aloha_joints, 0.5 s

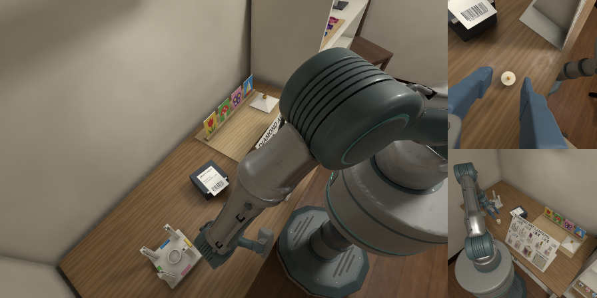R joints -62 57 98 -23 50 -32, 320 376 103, 9 -47 -88, -93 -36 10, 54. Torso joints 330. Base. Camera 178 533 823, 44 -40 -80, -76 -65 -9
[-1.075, 0.991, 1.711, -0.410, 0.876, -0.559, 0.60, 0.330, 0.000, 0.000, 0.000]

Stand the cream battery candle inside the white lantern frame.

[-0.928, 0.875, 1.952, -0.093, 0.388, -0.781, 0.60, 0.330, 0.000, 0.000, 0.000]
